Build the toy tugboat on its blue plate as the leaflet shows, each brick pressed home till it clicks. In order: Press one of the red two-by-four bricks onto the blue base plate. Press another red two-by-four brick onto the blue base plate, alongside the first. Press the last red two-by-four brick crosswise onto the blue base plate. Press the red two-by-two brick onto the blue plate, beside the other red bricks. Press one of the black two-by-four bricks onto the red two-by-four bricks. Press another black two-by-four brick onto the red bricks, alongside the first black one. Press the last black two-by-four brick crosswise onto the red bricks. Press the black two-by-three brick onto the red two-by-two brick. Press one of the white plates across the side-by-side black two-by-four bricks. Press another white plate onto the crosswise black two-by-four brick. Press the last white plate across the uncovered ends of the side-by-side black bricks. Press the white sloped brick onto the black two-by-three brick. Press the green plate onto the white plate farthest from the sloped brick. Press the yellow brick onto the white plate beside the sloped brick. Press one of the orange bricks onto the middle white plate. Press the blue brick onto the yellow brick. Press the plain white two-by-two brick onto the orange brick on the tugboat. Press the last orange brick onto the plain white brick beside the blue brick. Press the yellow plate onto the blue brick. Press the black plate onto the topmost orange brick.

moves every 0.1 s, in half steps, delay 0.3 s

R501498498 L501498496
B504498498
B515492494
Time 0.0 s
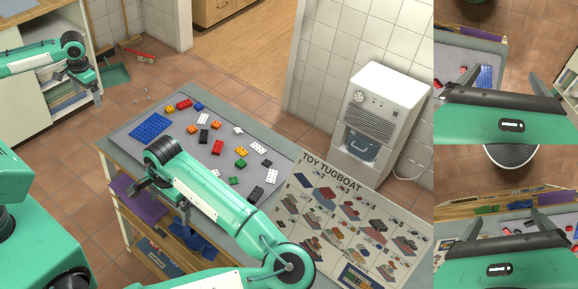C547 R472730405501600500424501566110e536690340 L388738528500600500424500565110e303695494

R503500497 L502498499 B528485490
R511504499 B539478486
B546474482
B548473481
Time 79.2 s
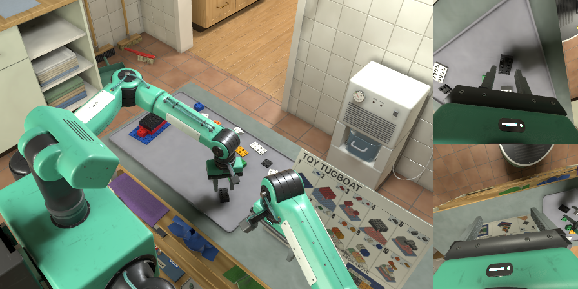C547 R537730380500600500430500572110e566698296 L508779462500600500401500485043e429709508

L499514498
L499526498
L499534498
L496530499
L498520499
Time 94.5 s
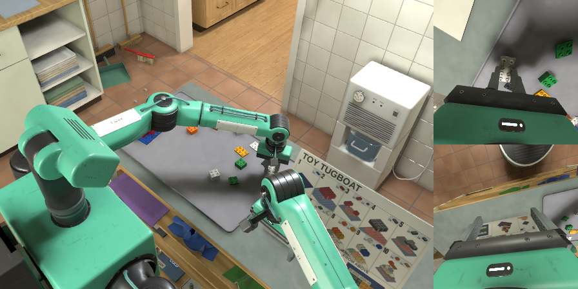C547 R537730380500600500430500572110e566697296 L550783485500600500406500534025e458714485

L418480547499538502500
L418492545500538500500e428494550
L418496545500536500500e427494544
L418498545500536500500e431498539
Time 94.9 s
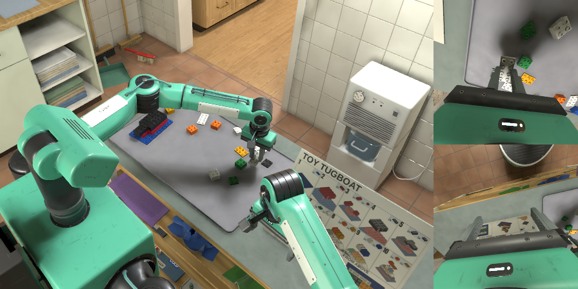C547 R537730381500600500430500572110e566697296 L535774494500600500417500555025e445707498

L420498546499538502500e426498533
L420500546499538502500e427496529
L418498545500536500500
L419498544500536500500
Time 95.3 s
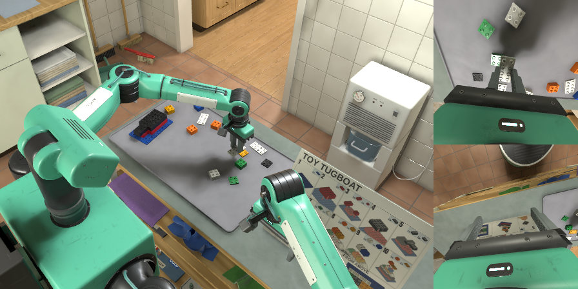C547 R537730380500600500430500572110e566697296 L518773504501600501435500576025e428706509

L419498544499536502500
L421498544499536502500
L420498546500536500500e428498513
L420498546500538500500e431496509
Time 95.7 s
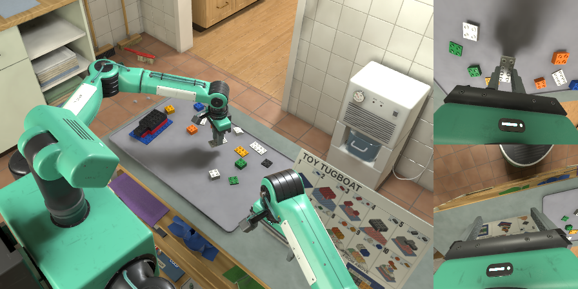C547 R537730381500600500430500572110e566697296 L501773513500600500459500591025e411705515

L421498544500538500500e427496506
L421500544500536500500
L421498544500536500500
L421500544500538500500
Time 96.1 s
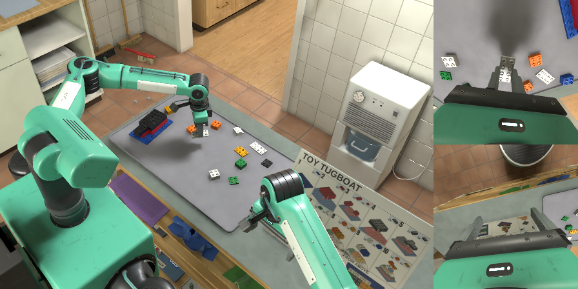C547 R537730381500600500430500572110e566698296 L484773523500600500485500599025e394705518

L420498546500538500500
L421498544499536502500
L421498544500536500500e438498491
L421498544502538501500e441498489
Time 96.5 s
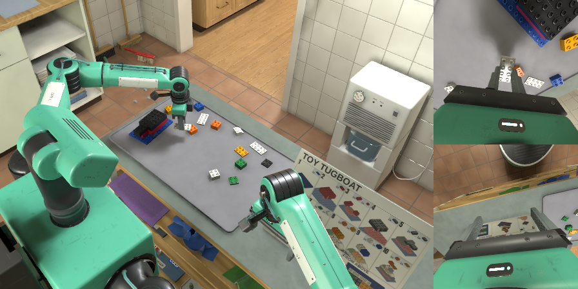C547 R537730381500600500430500572110e566697296 L467773533501600500513500599025e378705518

L422498542502536501500e445500489
L426502539500534500500e450502486
L436504536500530500500e460500489
L458506523500520500500
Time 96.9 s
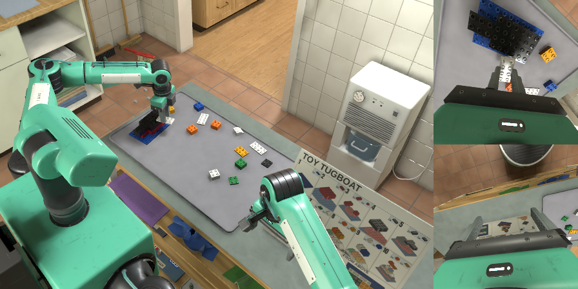C547 R537730381500600500430500572110e566697296 L450773542500600500540500592025e363705516

L480506511500510500500
L493506502
hold
L501498498
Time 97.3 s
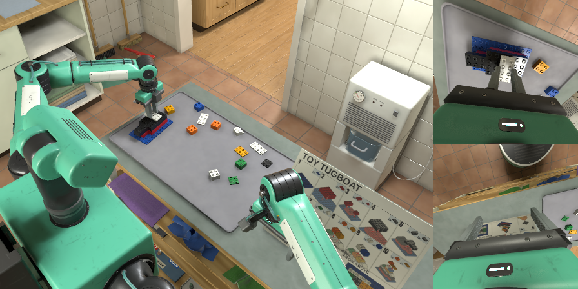C547 R536730381500600500430500572110e566697296 L439774549500600500556500583025e354706513

hold
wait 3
L502498494
hold
hold
